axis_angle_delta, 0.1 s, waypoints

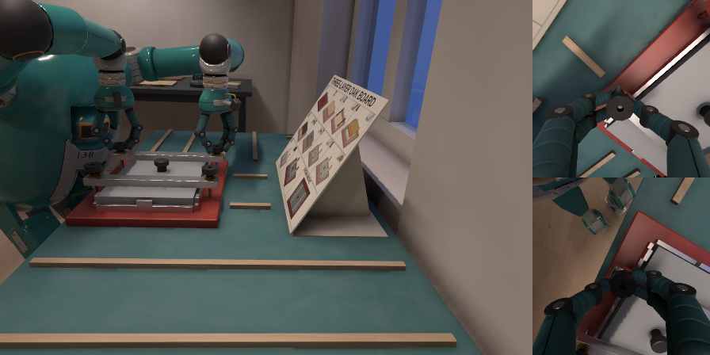R 284 -69 909, 0 0 -100, 61 79 0, 25, tips 0 -21 145, 12 20 146, -12 22 146. L 510 24 908, 1 0 -100, -43 -91 0, 25, tips 0 21 145, 12 -21 146, -12 -20 146. Base. Camera 927 -777 1178, -31 88 -36, 94 34 4

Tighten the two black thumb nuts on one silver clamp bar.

right position: 0.0 0.0 0.2; rotation: 0.01 -0.10 -1.00 5.0; gripper: 1.1; thumb: 0.0 2.5 -1.2; index: 0.0 -2.0 -0.7; middle: 0.0 -2.3 -0.8
left position: -0.2 -0.1 0.2; rotation: 0.00 0.00 -1.00 5.0; gripper: 1.1; thumb: 0.0 -2.4 -1.0; index: 0.0 1.9 -0.7; middle: 0.0 1.9 -0.7
base: 0.0 0.0 0.0
